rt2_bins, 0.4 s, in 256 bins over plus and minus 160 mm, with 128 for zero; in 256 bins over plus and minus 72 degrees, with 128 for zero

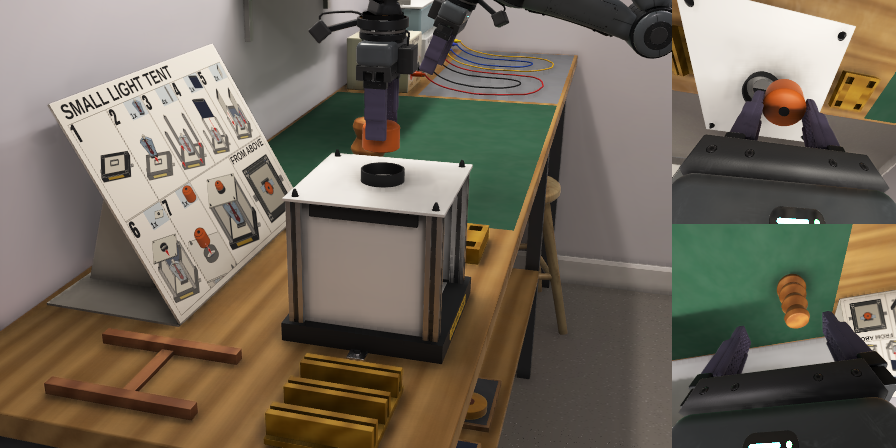R 366 -233 268, 37 1 -93, 0 100 1, 94. L 332 314 281, 0 0 -100, -1 -100 0, 50. Base. Camera 35 1489 606, 28 -89 -36, -96 -29 -1

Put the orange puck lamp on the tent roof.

0 128 128 128 128 128 128 0 120 152 116 128 128 128 146 128 128 128
